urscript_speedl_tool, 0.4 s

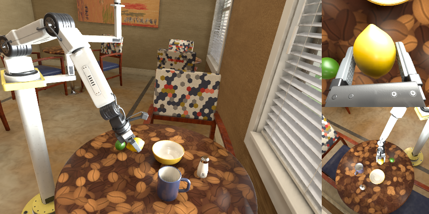R -69 477 660, 49 86 15, 43 -9 -90, 56. Camera 1308, 3 41 91, 100 -7 0

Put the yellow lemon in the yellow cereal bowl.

speedl(in_tool([0.186, 0.052, 0.072, -0.16, 0.05, 0.50]), a=5)
rq_move(64)
